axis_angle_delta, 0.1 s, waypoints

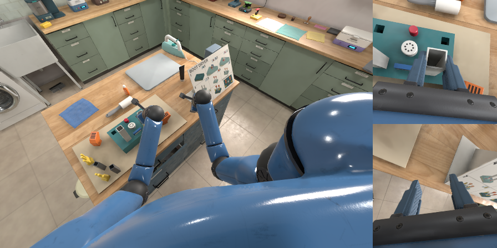R 588 -261 1037, 50 -4 -86, 76 -46 46, 52. L 617 42 1061, 64 32 -70, 45 -89 0, 31. Base. Camera 93 -25 1710, 49 -19 -85, -36 -93 0

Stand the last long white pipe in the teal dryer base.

right position: 0.1 0.0 0.0
left position: 0.0 0.0 0.1; rotation: -0.28 0.96 -0.04 0.5; gripper: 4.7
base: 0.0 0.0 0.0
